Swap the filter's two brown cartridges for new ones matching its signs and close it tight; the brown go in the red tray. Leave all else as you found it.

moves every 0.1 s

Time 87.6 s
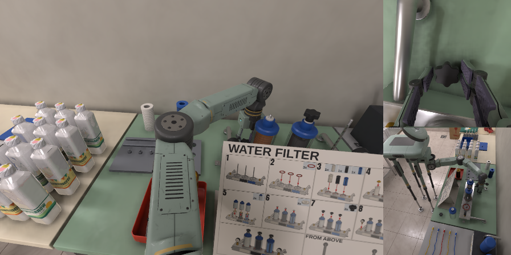C537 R556629395500600500599500515050e488571336

R500491500
R500476500
R500461498501501499500
R500452496e501479497
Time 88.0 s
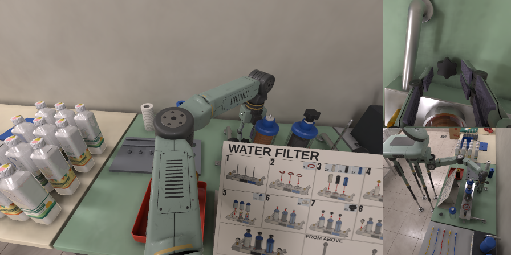C537 R556620395500600500599500514050e488567335

R501448494502503500500e500477495
R502447490503504500500e498475494
R501449486505506500503
R501450483506507500500
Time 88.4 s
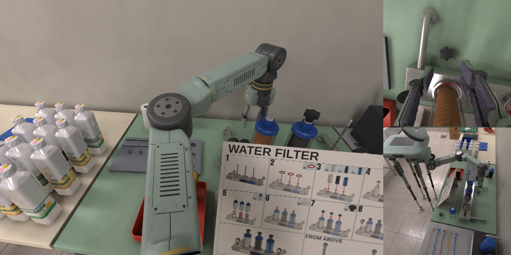C537 R557598390501600506600499508050e487556333

R501451480506509499500
R502452476507510499500
R502455474508511499500
R503456471510512499500
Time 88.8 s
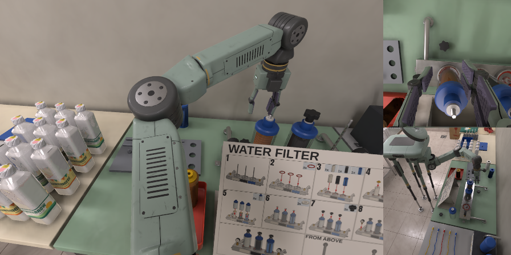C537 R558577381504599517600497494053e481545328

R503463470510513500500
R503475470510513500500
R502495475508510499500
R501517482505507499500e483510499
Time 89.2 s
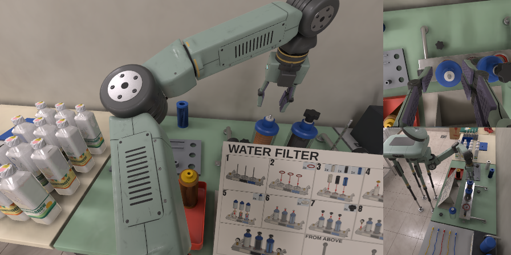C537 R559566368508595530597499476053e473539322

R501530489503505500500
R501532495
R501522498500501500500
R500510499
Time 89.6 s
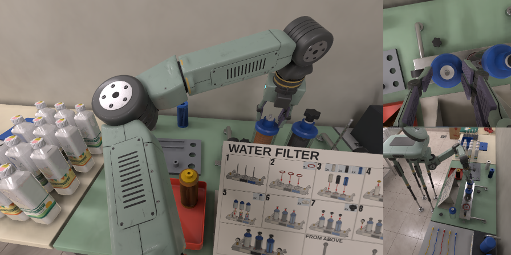C537 R559578365510594533596500471053e469544323

hold
hold
R500500501500500500471
hold
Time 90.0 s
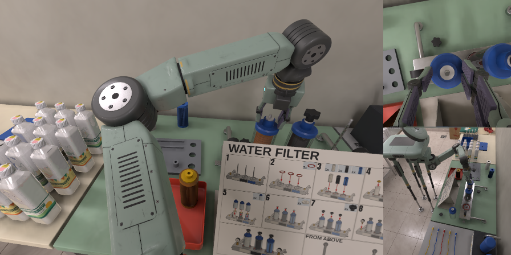C537 R559578365510594533596500471051e469545323

R500500500
hold
hold
hold
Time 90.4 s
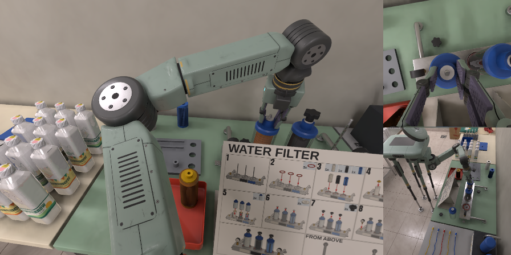C537 R559578365510594533596500471033e469545323

hold
hold
hold
hold
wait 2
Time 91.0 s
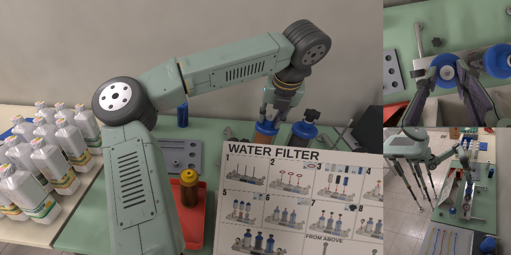C537 R559578365510594533596500471033e469545323

R500484500
R500467501
R501455500
R500452500
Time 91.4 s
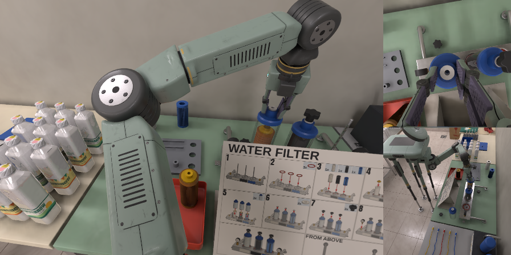C537 R559567365510594532596500471033e471539322

R500451500
R500450500
R501452499
R500453501e519484494
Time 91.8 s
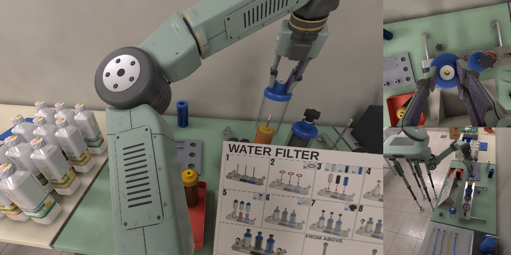C537 R559546365510594532596500471033e478530318

R500452503e524490499
R499456507e528496503
R498468514e527499504
R499481522e524501504
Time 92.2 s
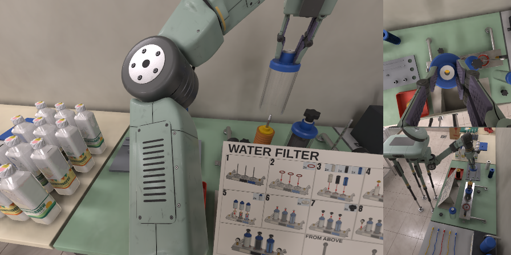C537 R559528368510594532596500471033e489527319

R502498530e520504504
R507512535
R513523533
R519530529
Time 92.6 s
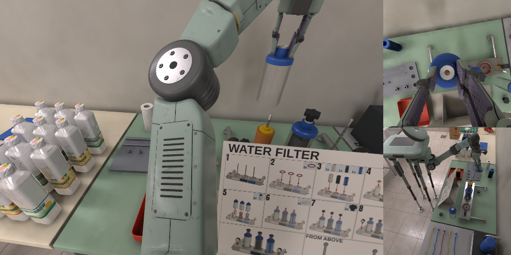C537 R561531381510594532596500471033e498530321

R523536522
R524539517
R523541511
R520542507
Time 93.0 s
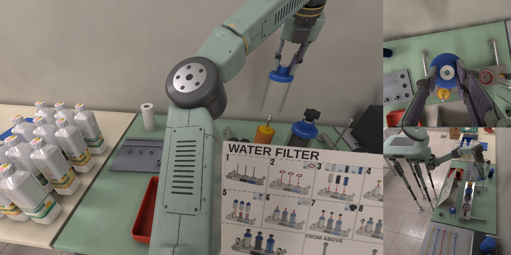C537 R571547389510594533596500471033e502538326

R515545504
R510546503
R505548501
R501547500e485528511
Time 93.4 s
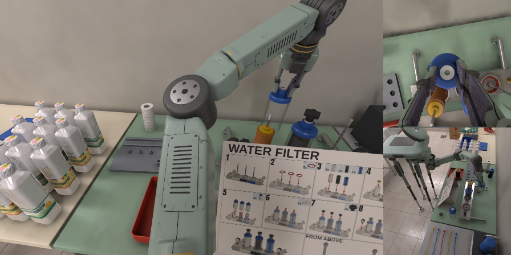C537 R576567391510594533596500471033e498548331

R499546499
R500546499
R500540500
R500530500
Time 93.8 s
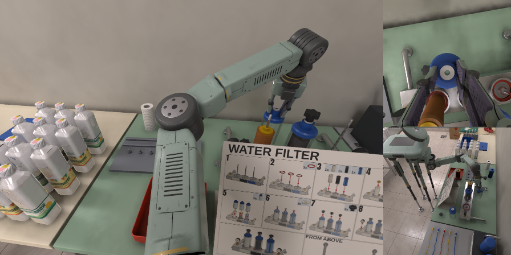C537 R576587391510594533596500471033e492559334

R500520500
R500512500
R500505499
R500501499
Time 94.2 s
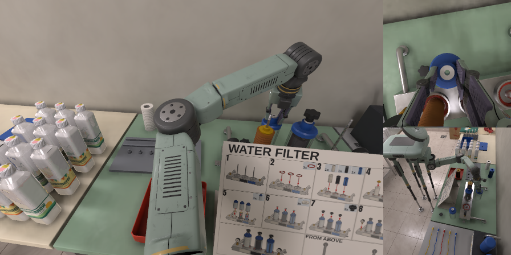C537 R576593391510594533596500471033e491562334

hold
hold
R500500500500500500511
hold
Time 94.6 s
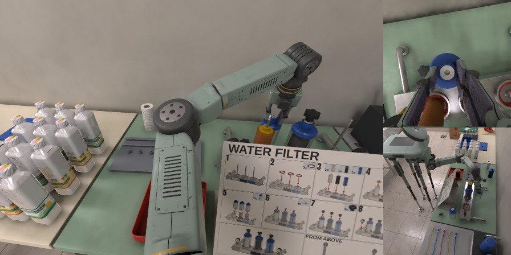C537 R576593391510594533596500471034e491562335

hold
hold
hold
hold
R500491500
